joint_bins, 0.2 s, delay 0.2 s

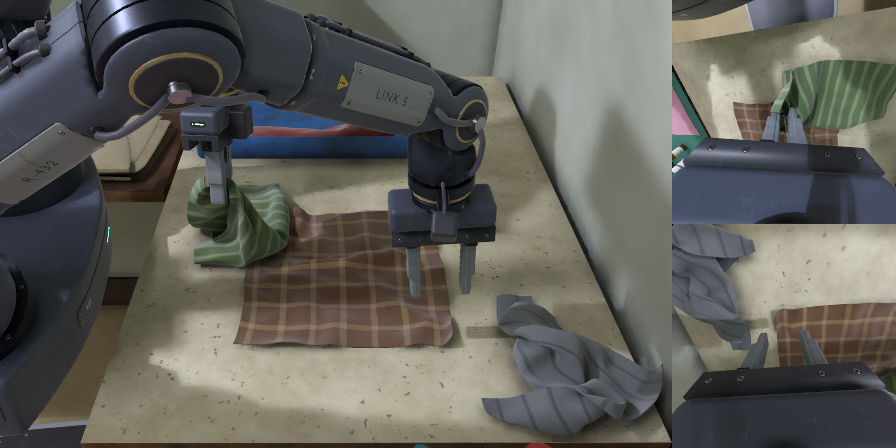R joints -2 54 15 74 -40 59 -50, 588 -119 81, 8 -2 -100, -99 12 -8, 46. L joints -28 26 -6 125 -8 32 12, 335 57 111, -1 -22 -98, 29 93 -21, 10. Torso joints 489. Base. Camera 398 -712 611, 9 80 -59, 99 -11 0

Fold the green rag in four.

128 128 128 128 128 128 128 108 111 143 124 115 122 137 145 17 128 128 128 128
